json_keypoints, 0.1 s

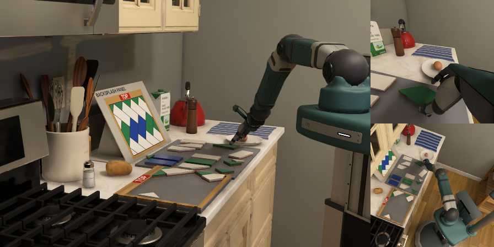R -118 -743 46, 35 -48 -80, -81 -58 0, 40, tips 15 9 125, 15 84 126, 6 43 74. Base. Camera 1090 973 540, -48 -85 -20, -87 48 3
{"arm": {"points": [-159.4, -685.2, 142.2, -93.7, -725.9, 45.6, -142.3, -760.7, 45.7], "thumb": [15.1, 9.0, 124.5], "index": [15.0, 84.1, 125.5], "middle": [6.4, 43.4, 74.2]}, "base": [0.0, 0.0, 0.000]}

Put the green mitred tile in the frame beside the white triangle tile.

{"arm": {"points": [-154.5, -692.4, 127.8, -86.4, -737.9, 35.1, -135.7, -772.0, 35.0], "thumb": [15.3, 8.6, 124.5], "index": [15.1, 83.4, 125.6], "middle": [6.4, 43.4, 74.3]}}
